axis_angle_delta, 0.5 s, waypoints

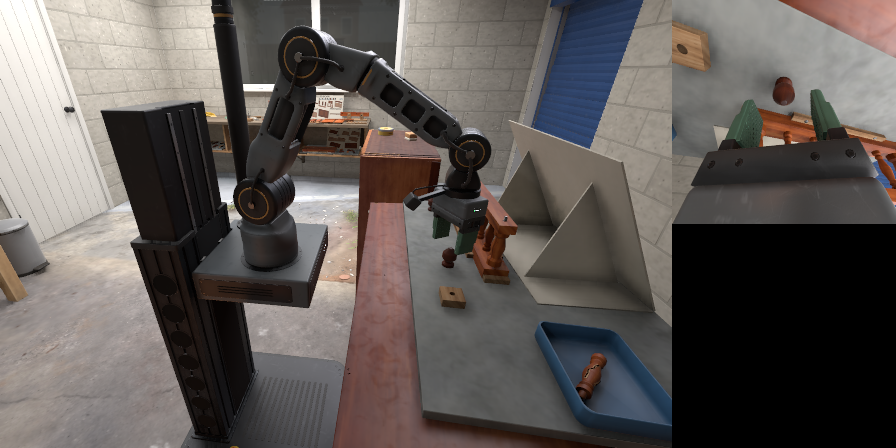R 485 -73 82, 1 0 -100, -47 88 -1, 61. Base. Camera 316 -665 398, -11 89 -44, 99 13 0

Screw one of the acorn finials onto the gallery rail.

position: 0.0 0.0 -4.4; rotation: -0.71 -0.70 0.08 0.5; gripper: 4.0
base: 0.0 0.0 0.0
